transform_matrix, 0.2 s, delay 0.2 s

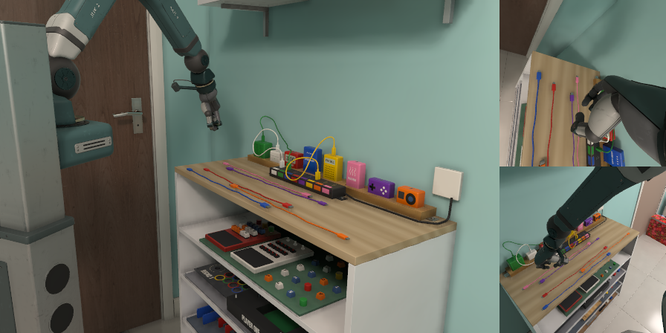R 561 -141 149, -20 -29 -94, 94 20 -26, 8, tips 18 31 106, 18 64 108, 7 44 74. Base. Camera -671 -816 376, 89 39 -24, 41 -91 1
matrix: -0.264 0.945 -0.195 0.561 0.935 0.201 -0.291 -0.141 -0.235 -0.260 -0.937 0.149; gripper: 0.008; thumb: 0.018 0.031 0.106; index: 0.018 0.064 0.108; middle: 0.007 0.044 0.074
base: 0.000 0.000 0.000

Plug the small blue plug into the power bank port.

matrix: -0.528 0.818 -0.230 0.553 0.817 0.415 -0.400 -0.122 -0.232 -0.399 -0.887 0.149; thumb: 0.018 0.031 0.107; middle: 0.007 0.044 0.073
